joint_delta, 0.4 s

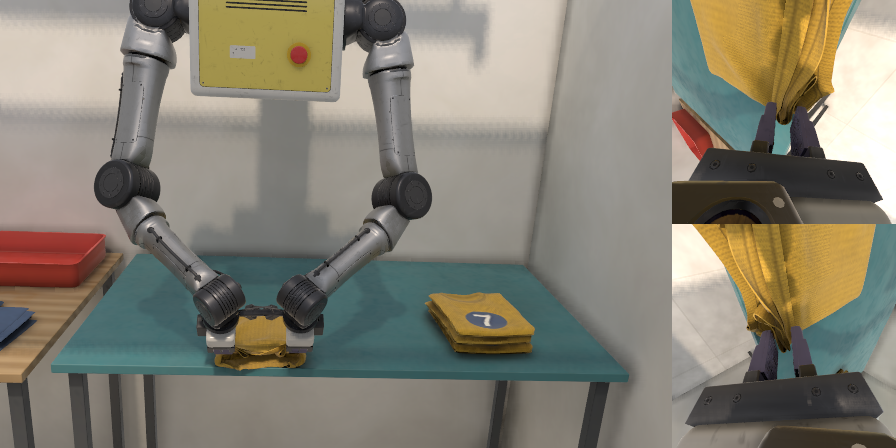R joints -16 13 -121 68 -49 -91 44, -177 -82 56, 58 3 -81, 81 5 58, 20. L joints -20 11 -116 64 -50 -91 48, -189 71 56, 58 3 -82, -82 -5 -58, 21. Torso joints 646. Base. Camera -1335 -83 668, 96 -6 -29, -4 -100 5

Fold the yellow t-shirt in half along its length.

R527554510641547505430500 L532559494652554497436500 B500500500
